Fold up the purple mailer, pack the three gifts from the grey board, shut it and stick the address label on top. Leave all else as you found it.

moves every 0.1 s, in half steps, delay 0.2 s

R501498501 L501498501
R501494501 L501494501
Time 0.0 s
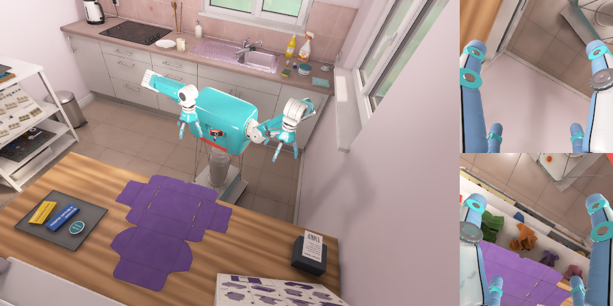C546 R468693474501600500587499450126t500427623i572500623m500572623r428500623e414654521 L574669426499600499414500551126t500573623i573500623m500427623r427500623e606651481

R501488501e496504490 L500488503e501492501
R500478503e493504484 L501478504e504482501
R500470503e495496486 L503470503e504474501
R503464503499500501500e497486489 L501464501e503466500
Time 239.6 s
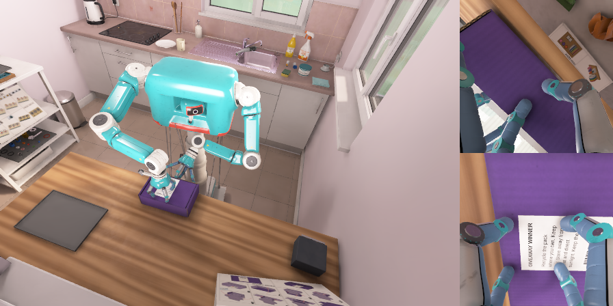C546 R447722395501600498586500552068t500459623i542500623m500540623r450500624e385663434 L457733423458556429516582555021t500518623i594500610m500483623r404500609e550710446

Rr501500500 L499498496m500498501
Ri499500500r503500500
Rm500501500r504500501 Lm500497501
R496504501r506500501 L503496503
R503490506r508500501 L514492514m500496501
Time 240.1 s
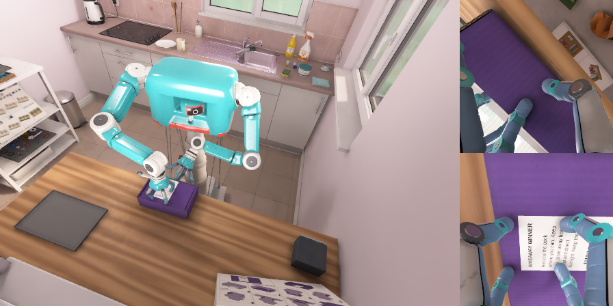C546 R447722394501600498586500552068t500459623i541500623m500540623r451500623e385662434 L457733422458556429516582555020t500518623i594500610m500484623r404500609e550710446

R507480513503504503500r509500500 L531486520
R511480523 L548474512503502503500m500499500
R508492526 L561464500504506504500m500501500e571470490
R504508516r501500500 L567460491503508506500e584456483
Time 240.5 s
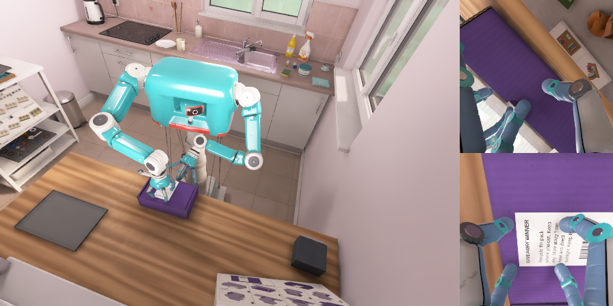C546 R448719396500600500586500550069t500459623i541500623m500541623r458500624e386662434 L461731424458556429516582556024t500518623i595500610m500481624r404500609e553710447

R501520507 L570462483503508506500t500501500m500500499
R500526503 L573464471504506504500
R500522503 L575466466504506504500t500502500m500498500
R499520504r498500501 L574470462503504503500e593418499
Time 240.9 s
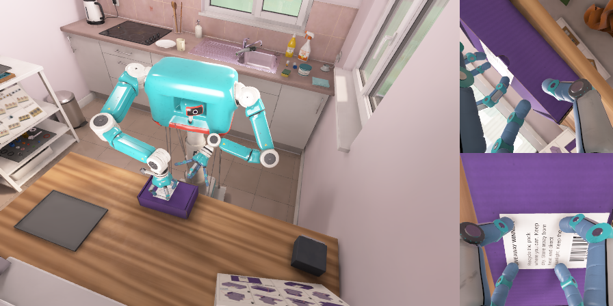C546 R449722398500600499587500550069t500459623i541500623m500541623r460500623e385663434 L476723421451556433516581557023t500518623i595500610m500482623r404500609e570701445

R499512504t500501500 L576472457503504503500t500503500m500497501e588406504
R499494504r497500501 L576470455503504503500t500502500m500498500e585400513
R498480507m500500501 L576470457503504503500t500503500m500497500e577398522
R503474514m500499500 L577468459501504504500
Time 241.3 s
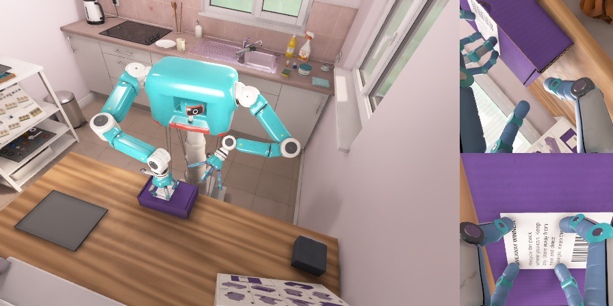C546 R449722398501600498587500550069t500459623i541500623m500541623r461500622e385663435 L493716413448557436515580558028t500521623i595500610m500479623r404500609e591683444

R505482520 L577468462501506504500t500502500m500497500
R505496520r501500500 L577470462503506503500
R503510517 L564474466503504503500
R501520510 L534486481
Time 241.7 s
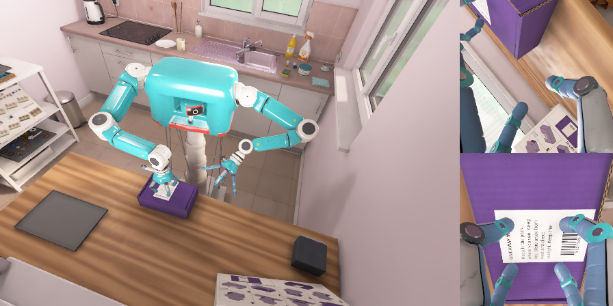C546 R450719401500600500586500550068t500460623i541500623m500541623r459500623e385662434 L510709403444556440516579559034t500523623i595500610m500477623r404500609e606660451

R501522504
R501520501
R500520503r499500501 L499498501
hold
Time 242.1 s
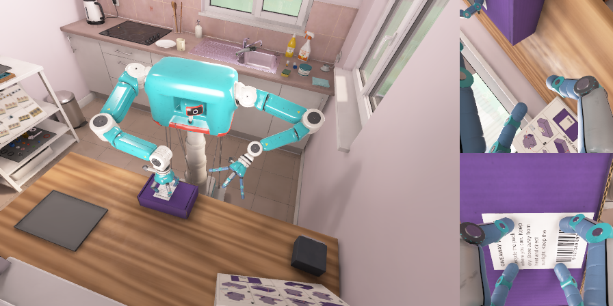C546 R450722403500600499587500550067t500460623i541500623m500540623r461500622e385664435 L516707400442556441515579560035t500524623i595500610m500476623r404500609e610650456

R499512504
R499494504r498500502
R498480507m500501501r497500502
R503474511e499482496
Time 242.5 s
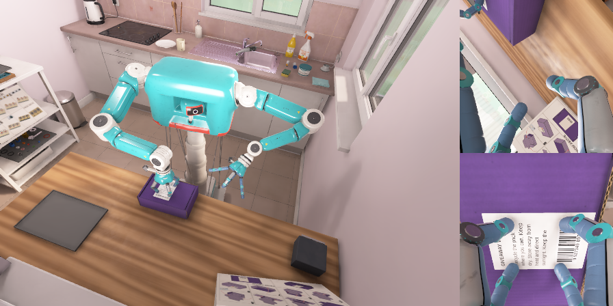C546 R450722403500600499587500550067t500460623i541500623m500540623r460500623e384664435 L516707400442556441515579560035t500524623i595500610m500476623r404500609e610650456

R504482518r501500500
R505496520m500499500
R505510517
R503518509
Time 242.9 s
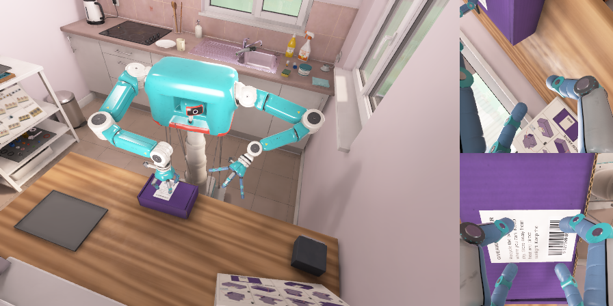C546 R451719406500600500586500550068t500460623i541500623m500541624r459500624e384662435 L516707400442556441515579560035t500524623i595500610m500476623r404500609e610650456

R500522503
R500520503
R499520504r499500500
hold
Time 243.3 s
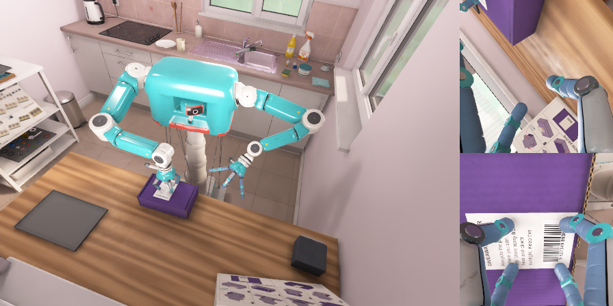C546 R451722407500600499586500550068t500460623i541500623m500541623r460500623e384664435 L516707400442556441515579560035t500524623i595500610m500476623r404500609e610650456

R499518504
R499520504
R499522504t500499500
Rr498500502
hold
Rt500499501
hold
Ri499500501r497500503
Rm500500501
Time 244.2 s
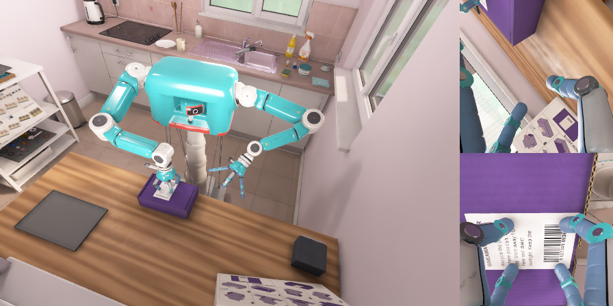C546 R451722407501600498587500550068t500460623i541500623m500541623r460500622e384664435 L516707400442556441515579560035t500524623i595500610m500476623r404500609e610650456

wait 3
Ri499500500
Rr496500502 L503500500
hold
hold
L499498499
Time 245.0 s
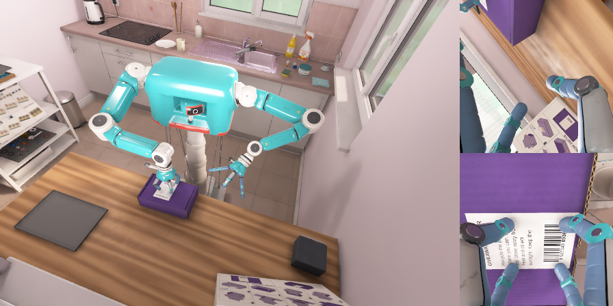C546 R451722407501600498587500550068t500460623i541500623m500541623r460500623e383664435 L516707400442556441515579560035t500524623i595500610m500476623r404500609e610650456

Rr495500503
hold
R499516504
R499508504
R499502504r494500502
R500494503
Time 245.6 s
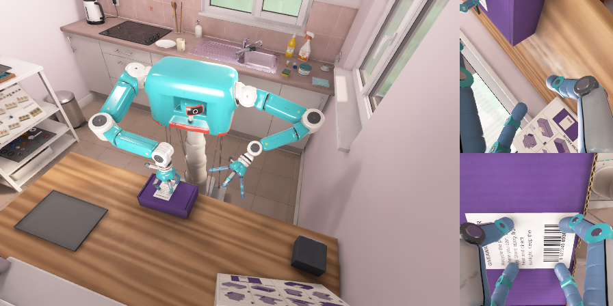C546 R451722407501600498587500550068t500459624i541500623m500541624r460500623e383664435 L516707400442556441515579560035t500524623i595500610m500476623r404500609e610650456

R500484500
R500470500r497500500
R500456503t500501500r503500499
R501448501m500500499r504500498
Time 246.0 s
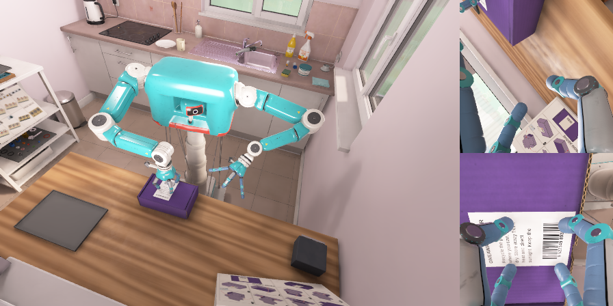C546 R451720407500600500586500550069t500459624i540500623m500541624r455500625e384663435 L516707400442556441515579560035t500524623i595500610m500476623r404500609e610650456

R501462501i501500500
hold
R499496501
hold
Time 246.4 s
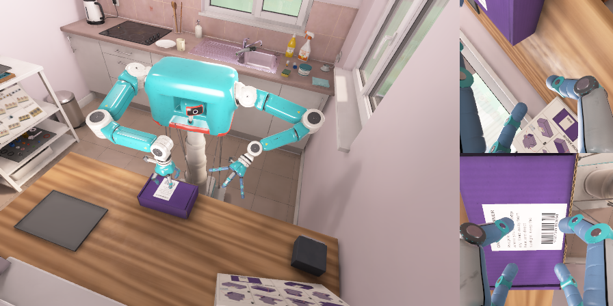C546 R451712407500600500586500550068t500460624i540500623m500541623r459500623e383659434 L516707400442556441515579560035t500524623i595500610m500476623r404500609e610650456

R497496503t500498500i502500500m500502501r499500500
R474486514
R442472529m500502500r498500500
R422468537t500498500i502500500r498500500
R417470538t500498500i502500500m500502500r497500500
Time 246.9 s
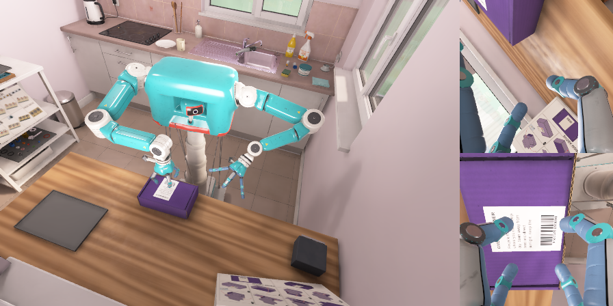C546 R447710409500600500586500550071t500458624i542500623m500543624r458500623e376657436 L516707400442556441515579560035t500524623i595500610m500476623r404500609e610650456

R417478538t500497500i503500500m500502500r497500500
R416486537m500502500
R415488538t500497500i503500500m500503500r497500500
R415488538
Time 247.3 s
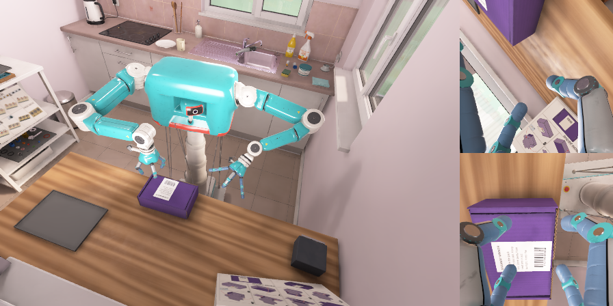C546 R428704417500600499586500550075t500456624i544500623m500544623r456500623e358655444 L516707400442556441515579560035t500524623i595500610m500476623r404500609e610650456

R415488538t500497500i503500500m500503500r497500500
R419488537
R444490526
hold
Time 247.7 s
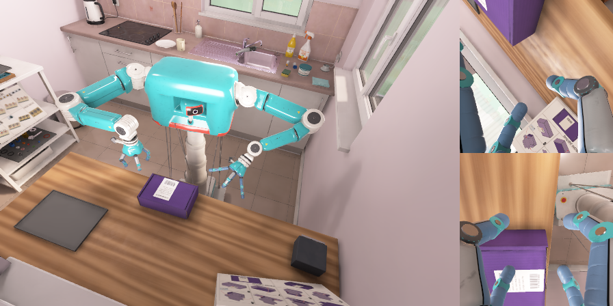C546 R412702424500600499586500550080t500453624i547500623m500547623r453500623e345653454 L516707400442556441515579560035t500524623i595500610m500476623r404500609e610650456

hold
hold
R499498501
hold
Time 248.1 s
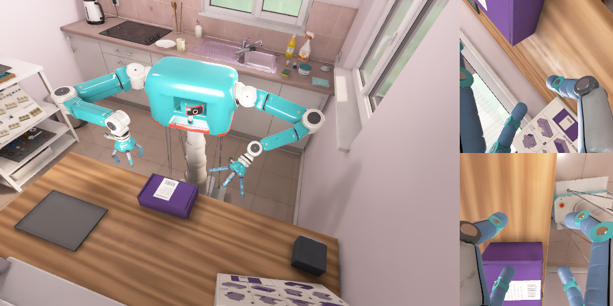C546 R405701427500600499586500550083t500452624i548500623m500548623r452500623e339651460 L516707400442556441515579560035t500524623i595500610m500476623r404500609e610650456

hold
hold
hold
hold
